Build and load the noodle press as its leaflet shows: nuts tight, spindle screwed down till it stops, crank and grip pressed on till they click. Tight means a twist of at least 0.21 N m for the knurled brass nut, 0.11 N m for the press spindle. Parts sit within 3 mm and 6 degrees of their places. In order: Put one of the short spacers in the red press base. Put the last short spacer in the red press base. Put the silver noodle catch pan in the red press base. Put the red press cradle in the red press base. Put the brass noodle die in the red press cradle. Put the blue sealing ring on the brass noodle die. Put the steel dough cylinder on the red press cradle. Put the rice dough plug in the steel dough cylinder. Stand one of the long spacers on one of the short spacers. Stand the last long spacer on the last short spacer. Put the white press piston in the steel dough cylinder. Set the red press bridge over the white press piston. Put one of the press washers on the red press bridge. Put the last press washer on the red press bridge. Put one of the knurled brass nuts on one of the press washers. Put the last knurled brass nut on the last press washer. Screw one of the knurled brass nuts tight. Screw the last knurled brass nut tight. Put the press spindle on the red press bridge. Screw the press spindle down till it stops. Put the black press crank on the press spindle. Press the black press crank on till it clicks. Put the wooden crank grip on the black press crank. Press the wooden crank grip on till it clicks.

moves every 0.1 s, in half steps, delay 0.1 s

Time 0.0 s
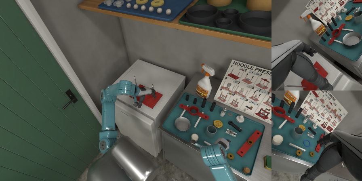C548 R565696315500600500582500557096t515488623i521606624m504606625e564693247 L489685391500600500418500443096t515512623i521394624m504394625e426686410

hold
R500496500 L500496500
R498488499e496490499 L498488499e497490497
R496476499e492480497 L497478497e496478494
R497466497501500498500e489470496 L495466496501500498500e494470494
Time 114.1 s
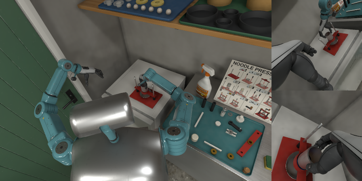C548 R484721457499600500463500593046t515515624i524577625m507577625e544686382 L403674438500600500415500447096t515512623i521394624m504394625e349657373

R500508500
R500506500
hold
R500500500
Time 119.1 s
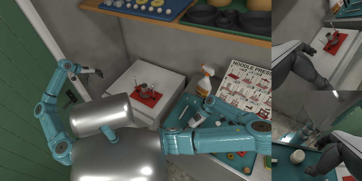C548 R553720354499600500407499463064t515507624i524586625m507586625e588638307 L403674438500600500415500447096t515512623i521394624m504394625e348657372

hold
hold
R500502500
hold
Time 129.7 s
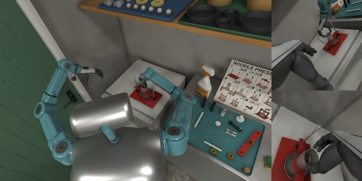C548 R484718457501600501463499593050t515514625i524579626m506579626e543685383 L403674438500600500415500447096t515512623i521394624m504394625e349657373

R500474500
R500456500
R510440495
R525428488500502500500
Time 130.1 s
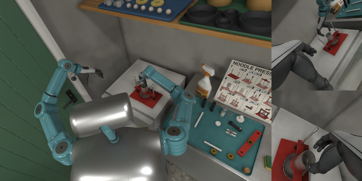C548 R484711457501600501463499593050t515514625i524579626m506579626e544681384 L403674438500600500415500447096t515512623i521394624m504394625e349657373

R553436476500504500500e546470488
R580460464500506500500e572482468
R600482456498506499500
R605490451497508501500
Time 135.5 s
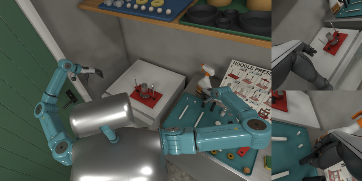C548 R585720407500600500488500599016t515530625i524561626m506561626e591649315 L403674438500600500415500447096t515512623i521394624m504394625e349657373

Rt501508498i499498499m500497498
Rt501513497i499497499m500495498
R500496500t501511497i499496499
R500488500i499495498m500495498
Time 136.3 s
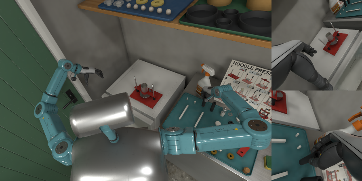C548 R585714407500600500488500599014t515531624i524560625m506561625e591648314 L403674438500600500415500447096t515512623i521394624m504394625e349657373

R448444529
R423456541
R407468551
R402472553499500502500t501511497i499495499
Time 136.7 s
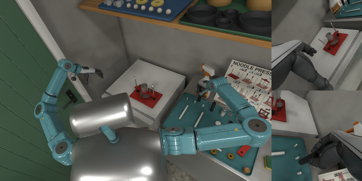C548 R572704413500600500488500599014t515531624i524560625m506561625e591654321 L403674438500600500415500447096t515512623i521394624m504394625e349657373

R402472553t501512496i499494498m500494497
R402472553t501513496m500493497
R400472552e466558607
R400472552e458542606
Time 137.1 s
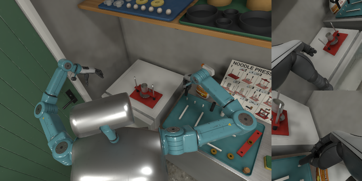C548 R552698424499600499488501599013t515531624i524560625m507560625e587668341 L403674438500600500415500447096t515512623i521394624m504394625e349657373

R400472552e447532607
R402472553e440520602
R402472553
R402472551
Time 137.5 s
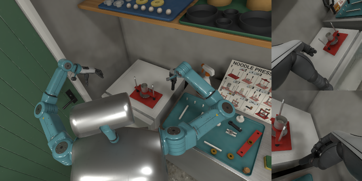C548 R531692436499600499488501599013t515531624i524560625m507560625e575672363 L403674438500600500415500447096t515512623i521394624m504394625e349657373

R400472551
R400472552
R402472553
R402472551
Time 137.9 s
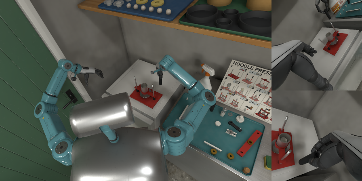C548 R510686447500600499488501599013t515532624i524560625m507560625e558670379 L403674438500600500415500447096t515512623i521394624m504394625e349657373

R402472551
R402472553
R402472553
R402470553
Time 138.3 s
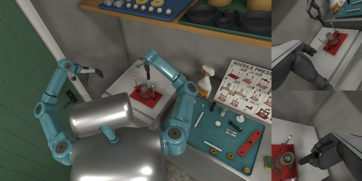C548 R490680458500600499488501599013t515532624i524560625m507560625e537664390 L403674438500600500415500447096t515512623i521394624m504394625e349657373

R407478551
R415490545
R435510535
R461532523
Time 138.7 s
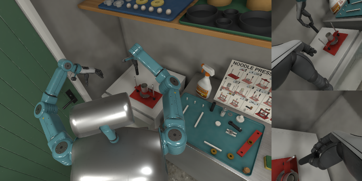C548 R471676467500600499488501599013t516532624i524560625m507560625e516656393 L402674438500600500415500447096t515512623i521394624m504394625e349657373

R483542513
R494534506
R497520501
hold
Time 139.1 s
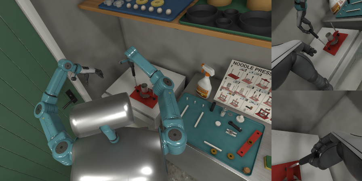C548 R467684470500600499488501599013t516532624i524560625m507560625e514660393 L403674438500600500415500447096t515512623i521394624m504394625e349657373

hold
R502500501t502513496m499493497
hold
hold
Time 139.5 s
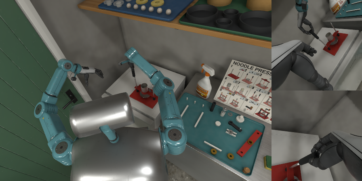C548 R467684470500600500488500599013t516532624i524560625m506560625e515660393 L403674438500600500415500447096t515512623i521394624m504394625e349657373

R500500500501500498500
R501502498e506494500
R501504498503500497500
R501504498504500495500
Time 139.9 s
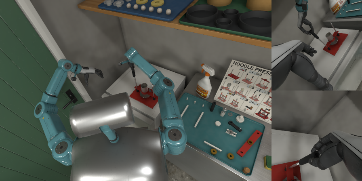C548 R467684469501600500488500599013t516532624i524560625m506560625e516659393 L403674438500600500415500447096t515512623i521394624m504394625e349657373

R500506500
R500508500
R500510500
R502510501
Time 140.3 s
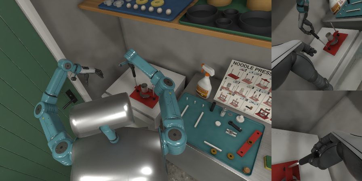C548 R467686469503600501488499599013t516532624i524560625m506560625e516660393 L402674438500600500415500447096t515512623i521394624m504394625e349657373

R500510500
R500510500
R500512500
R500514500
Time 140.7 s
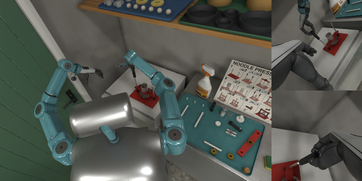C548 R467687469502600502488498599013t516532624i524560625m506560625e516661393 L403673437500600500415500447096t515512623i521394624m504394625e349657373

R500500500
hold
hold
hold
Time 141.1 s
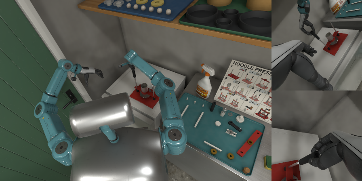C548 R467687470503600502488499599013t516532624i524560625m506560625e516661393 L403674438500600500415500447096t515512623i521394624m504394625e349657373

Rt500513496m500494498
hold
R499500502
R499496502
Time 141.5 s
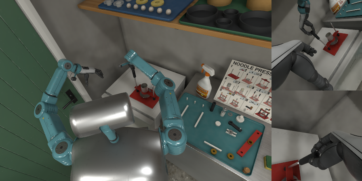C548 R467687469503600501488499599013t516532624i524560625m506560625e516661393 L403674438500600500415500447096t515512623i521394624m504394625e349657373

R500492500
R500488500
R500490500
R500494500
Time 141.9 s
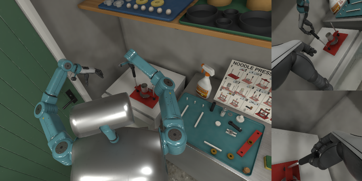C548 R467685470503600501488499599013t516532624i524560625m506560625e515660393 L403674438500600500415500447096t515512623i521394624m504394625e349657373

hold
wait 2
R500502500
R499504497502500501500
R499506497504500499500
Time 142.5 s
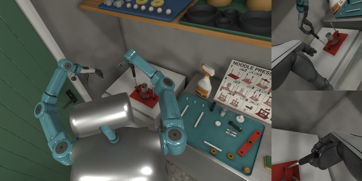C548 R467685469502600502488499599013t516532624i524560625m506560625e516660393 L403674438500600500415500447096t515512623i521394624m504394625e349657373

R501508498
R500510500
R500512500
R498512499
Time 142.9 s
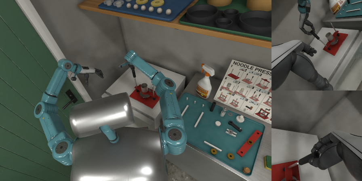C548 R467687469503600503488497599013t516532624i524560625m506560625e517662393 L403674438500600500415500447096t515512623i521394624m504394625e349657373

R500510500
R500508500
hold
hold
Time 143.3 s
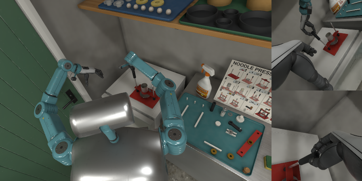C548 R467689469503600503488497599013t516532624i524560625m506560625e517663393 L403674438500600500415500447096t515512623i521394624m504394625e349657373

hold
R500504500
R500512500
R500526500
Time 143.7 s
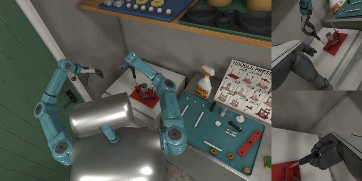C548 R467690469503600503488497599013t516532624i524560625m506560625e517664393 L403674438500600500415500447096t515512623i521394624m504394625e349657373

R500538500
R500554500
R499564502
R499570502
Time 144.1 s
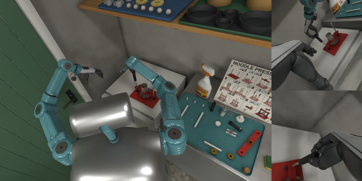C548 R467701469503600503488497599013t516532624i524560625m506560625e518670392 L403674438500600500415500447096t515512623i521394624m504394625e349657373

R500570500
R500562500
R500552500
R500538500
